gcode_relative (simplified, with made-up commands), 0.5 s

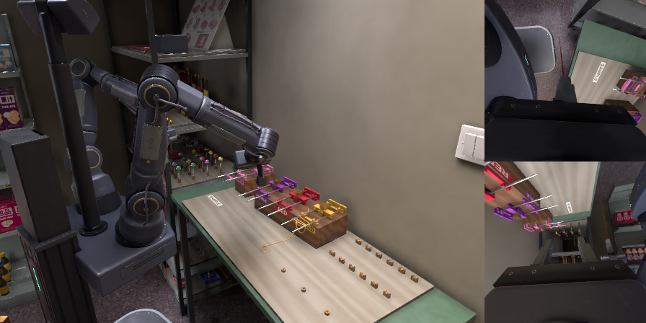R 369 -316 1082, 36 69 -62, -89 46 -1, 50. L 308 48 1034, 7 0 -100, 98 -16 7, 0. Base. Camera -403 -1015 1522, 68 63 -37, 67 -74 -2

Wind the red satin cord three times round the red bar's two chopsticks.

T1 G91 G1 X-0.4 Y-2.3 Z-0.5 A0.2 B0.0 C0.0 S49.7
T2 G91 G1 X-0.4 Y-2.2 Z0.2 A0.2 B0.0 C0.0 S0.0
M100 (base) -12.5 -122.0 -14.4
